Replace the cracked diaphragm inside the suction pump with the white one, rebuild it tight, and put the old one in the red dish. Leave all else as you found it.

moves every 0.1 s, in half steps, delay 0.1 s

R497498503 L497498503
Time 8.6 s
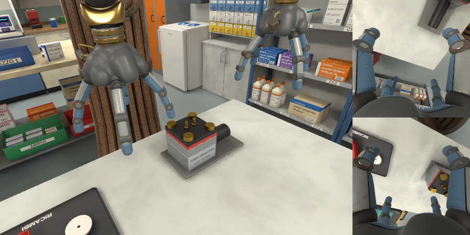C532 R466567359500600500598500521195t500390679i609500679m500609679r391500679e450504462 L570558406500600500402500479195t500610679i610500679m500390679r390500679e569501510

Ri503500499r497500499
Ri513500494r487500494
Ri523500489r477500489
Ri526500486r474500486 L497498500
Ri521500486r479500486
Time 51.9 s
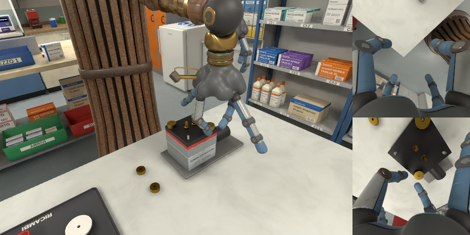C532 R519585373499600501581500558031t500475679i645500659m499525679r354500657e457495456 L548569460500600500419500442136t500578679i578500679m500422679r423500679e534500564

R464492571
R514500560m508492497e503496530
R555502509m505494497e526464466
R571500456m502498499e534446409
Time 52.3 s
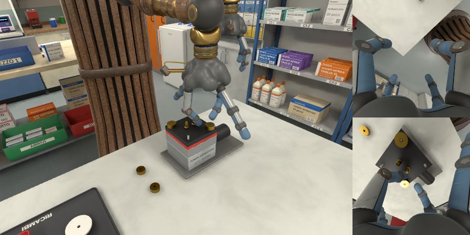C532 R519584384501600500581500558031t500475679i645500659m498526679r354500658e455499466 L547568462501600500419500441136t500578679i578500679m500422679r423500679e534500564

R537500434m502500500e521460410
R490506444e499492455
R441502486e482528525
R422494542e472548585
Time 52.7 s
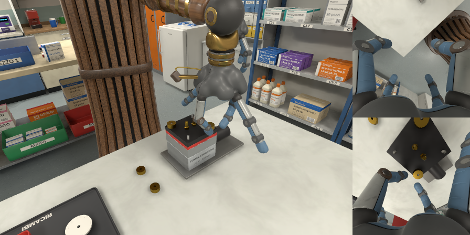C532 R520585372499600501581500558030t500475679i644500659m500525678r354500658e457495455 L548569460500600500419500442136t500578679i578500679m500422679r423500679e534500564

R453492570e478536583
R504498567m507494498e496506539
R549502520m506493498e518474475
R571502465m502498500e533450415
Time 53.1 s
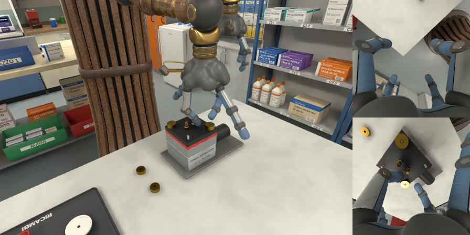C532 R520584384500600500581500558031t500475679i644500659m499525679r354500658e456497464 L547568462501600500419500441136t500578679i578500679m500422679r423500679e534500564

R545500434m501500500e524456405
R501504439e504486445
R449506474e487522509
R424496532e474544575
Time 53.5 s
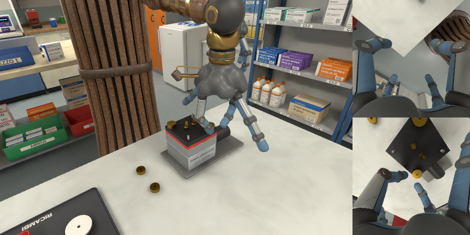C532 R521585372499600501581500558030t500475679i644500659m500525679r354500658e458494454 L548569460500600500419500442136t500578679i578500679m500422679r423500679e534500564

R443492568e475540588
R494498568e492512548
R541502530m506492497e515482489
R569500475m502497499e530454426
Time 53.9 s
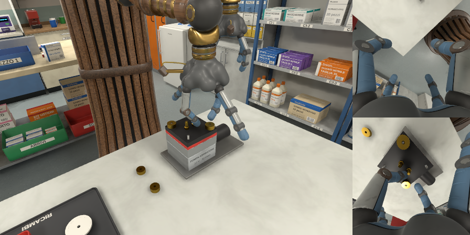C532 R519584384500600500581500558031t500475679i644500659m500526679r354500658e456498465 L547568462501600500419500441136t500578679i578500679m500422679r423500679e534500564

R555500439m501499500e527452402
R513502437e508478435
R458506466t500504499e490514495
R427496521t500501500e476542566
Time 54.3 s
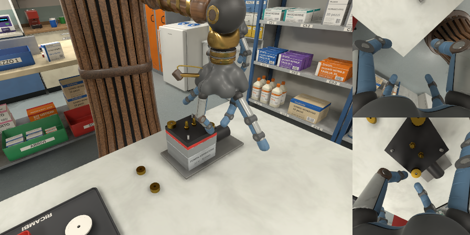C532 R522585372499600501581500558030t500475679i644500659m500525679r354500658e458493453 L548569460500600500419500442136t500578679i578500679m500422679r423500679e534500564

R435492565e472544591
R483496570t500499500m504498499e488518558
R531502540m506492497e510488502
R566502486m502497499e530458438
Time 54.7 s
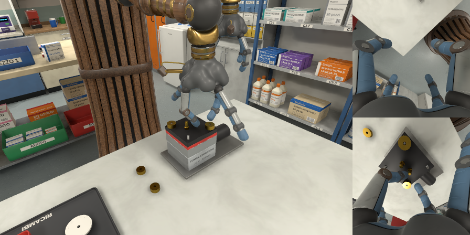C532 R518584384501600500581500558032t500475679i644500659m499526679r354500658e455498466 L547568462501600500419500441136t500578679i578500679m500422679r423500679e534500564

R565502443m501499500e530448399
R521500434t500504499m501500500e512472427
R466502458t500508497e494506481
R430496510t500502499e479538554
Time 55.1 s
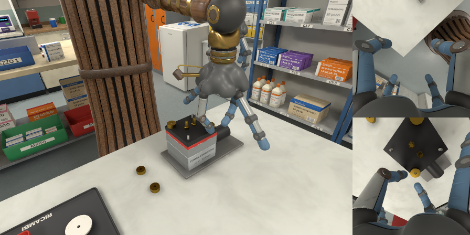C532 R524585373499600501581501558031t500474679i644500659m500525679r354500658e459492452 L547569460500600500419500442136t500578679i578500679m500422679r423500679e534500564

R428492561e473548592
R474496573e486524567
R525502551m508492498e505492514
R562502497m503496499e526464449
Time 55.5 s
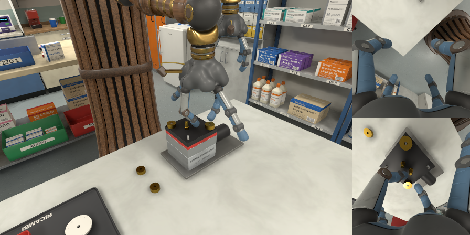C532 R516584383501600500581499558032t500475678i644500659m499527679r354500658e455499466 L547568462500600500419500441136t500578679i578500679m500422679r423500679e533500564

R567502449m501499500e531448401
R528500433t500501500e516466420
R477508448t500505499e496500466
R436502496t500501500e481534539
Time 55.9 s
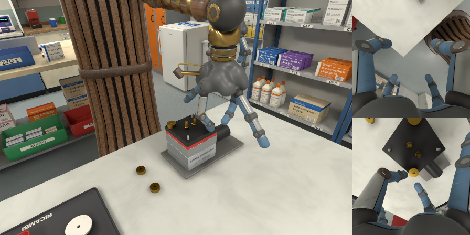C532 R523585372499600501581501558031t500475679i644500659m500525679r354500658e458493452 L547569460500600500419500442136t500578679i578500679m500422679r423500679e534500564

R426494552e472548591
R463494572e481530577
R514498560m508492497e499500528
R556500508m504494498e523468463
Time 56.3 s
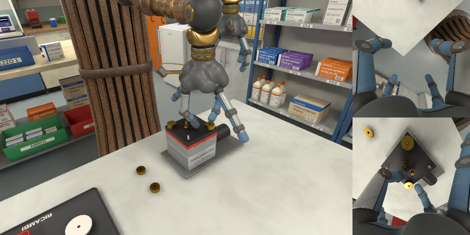C532 R517583384501600500581500558032t500475679i644500659m499527679r354500658e455499467 L547568462500600500419500441136t500578679i578500679m500422679r423500679e534500564

R570502455m502498499e532448408
R537500434m501500500e519460412
R490500444t500509497e500490456
R442500488e485526525
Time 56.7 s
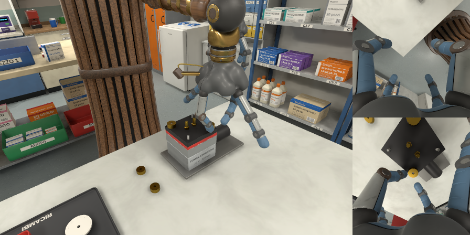C532 R524584373499600501581501558031t500474679i644500659m500525679r354500658e459492452 L547569460500600500419500442136t500578679i578500679m500422679r423500679e534500564

R423494543t500501500e472548585
R452494569e478536583
R500498557t500499500m507494498
R533500518m506493497
